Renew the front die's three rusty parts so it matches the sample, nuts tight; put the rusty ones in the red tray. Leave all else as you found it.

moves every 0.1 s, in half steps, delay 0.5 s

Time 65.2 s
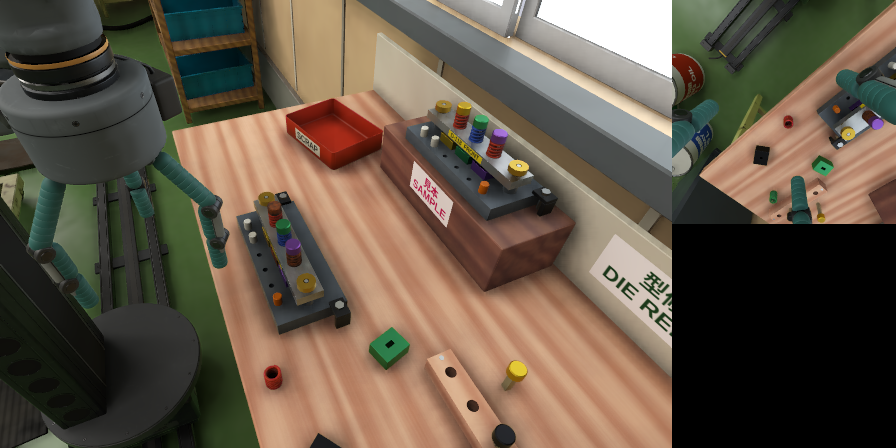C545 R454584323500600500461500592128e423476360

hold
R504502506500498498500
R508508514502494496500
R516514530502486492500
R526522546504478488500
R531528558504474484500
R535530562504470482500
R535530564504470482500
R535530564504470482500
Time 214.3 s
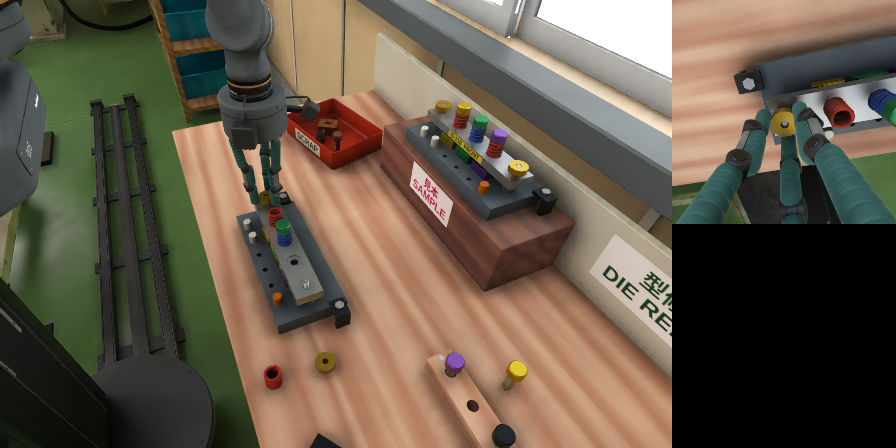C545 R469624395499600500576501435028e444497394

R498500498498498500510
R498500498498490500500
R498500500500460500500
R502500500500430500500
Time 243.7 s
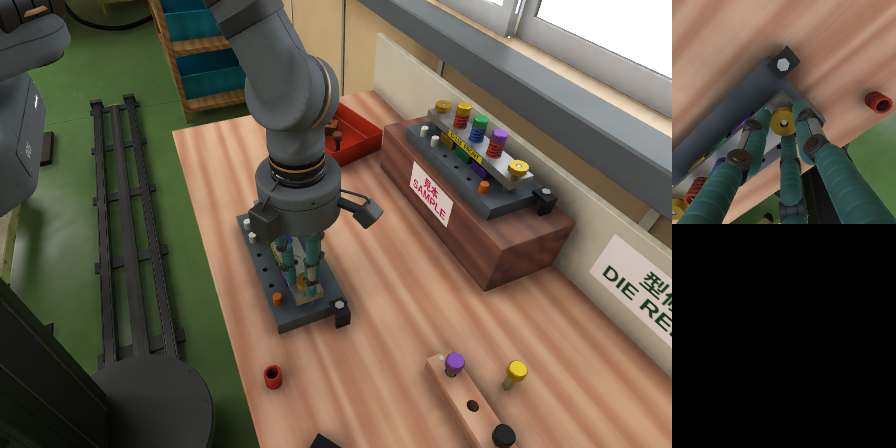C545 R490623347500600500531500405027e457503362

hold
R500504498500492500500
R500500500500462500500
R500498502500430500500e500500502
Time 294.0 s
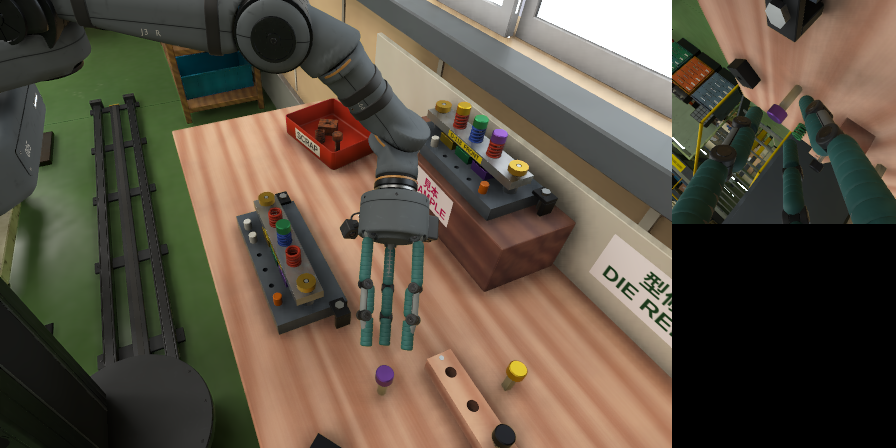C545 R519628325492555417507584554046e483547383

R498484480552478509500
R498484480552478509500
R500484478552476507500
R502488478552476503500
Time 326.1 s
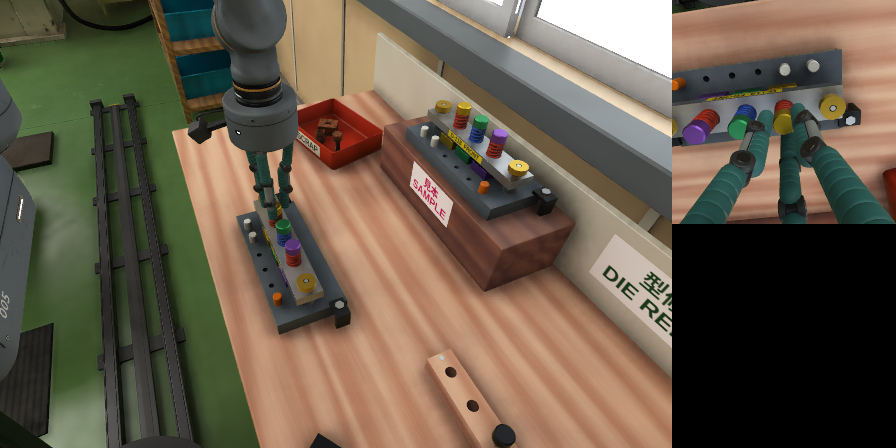C545 R475618381500600500415500552023e456490367

hold
hold
R500486500
R500468500500500500528
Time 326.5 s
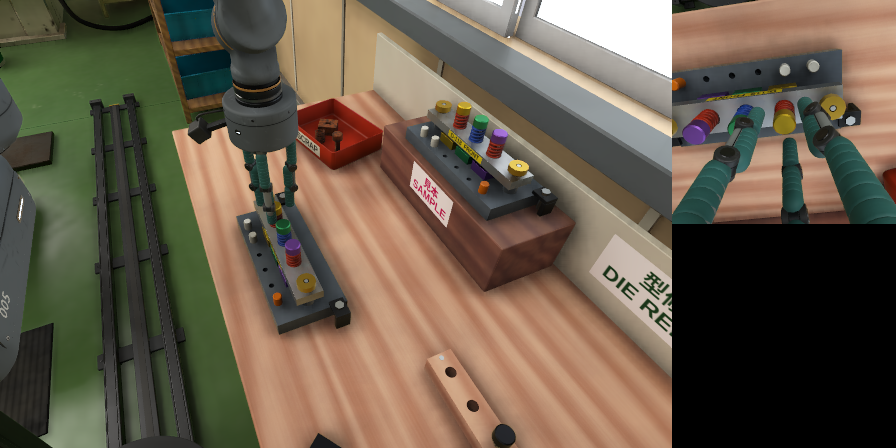C545 R475618381500600500415500552042e456490367

R500446500
R500428500
R498424500
R498432498
R500450500
R500470500
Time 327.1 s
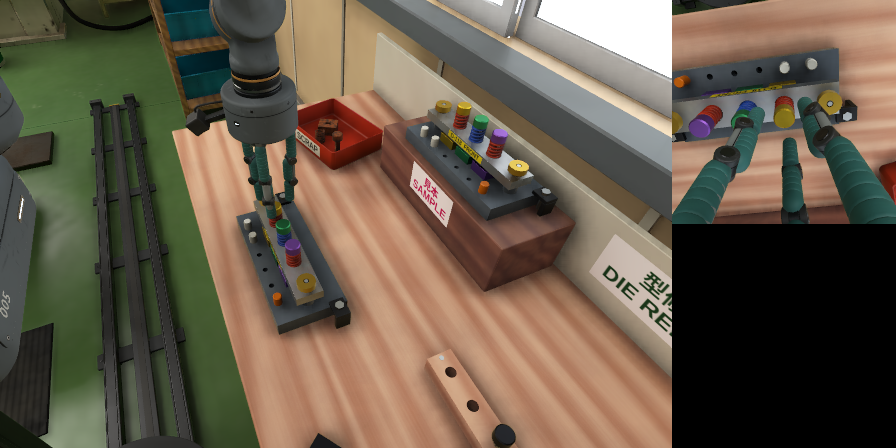C545 R475613381500600500415500553043e454488366

R500488500
R500496500
hold
hold
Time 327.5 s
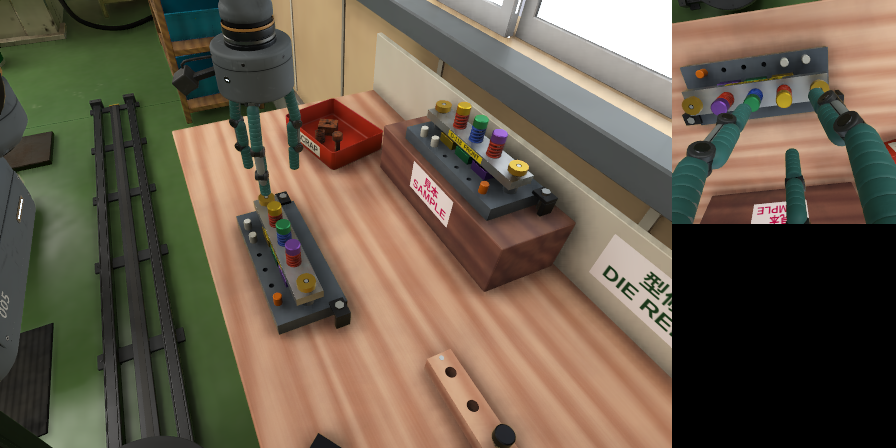C545 R475597381500600500415500552070e445477358

hold
hold
hold
hold
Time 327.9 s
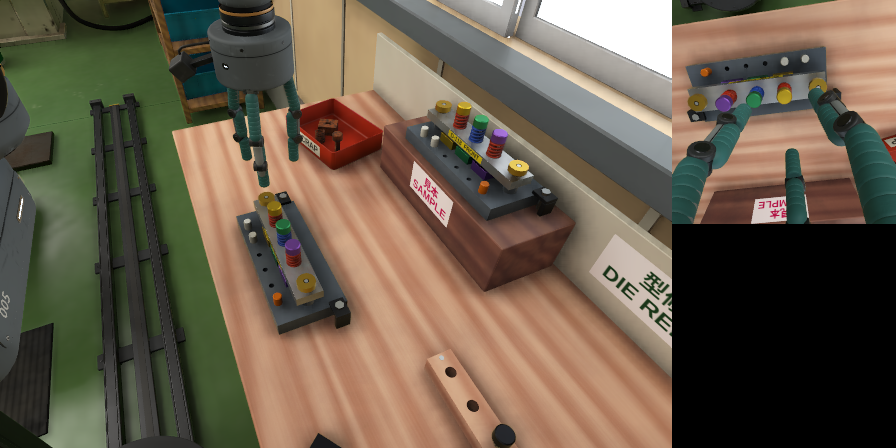C545 R475595381500600500415500552070e444477358

hold
hold
hold
hold
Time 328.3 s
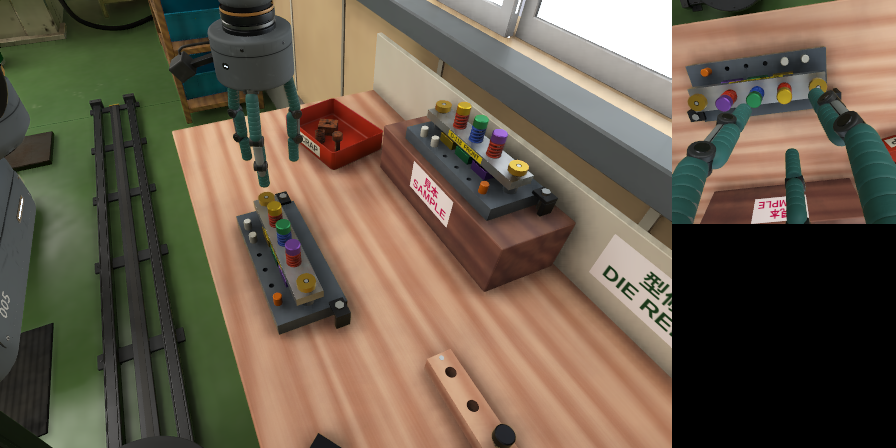C545 R475595381500600500415500552070e444477358

hold
hold
hold
hold
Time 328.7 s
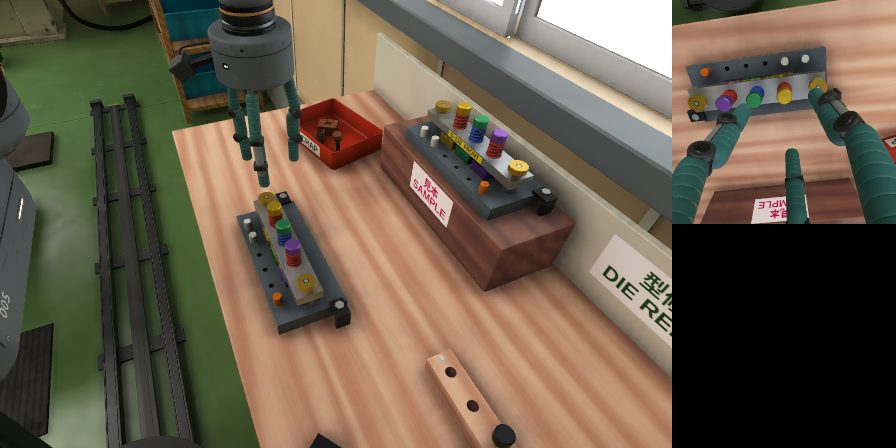C545 R475596381500600500415500552070e444477358

done
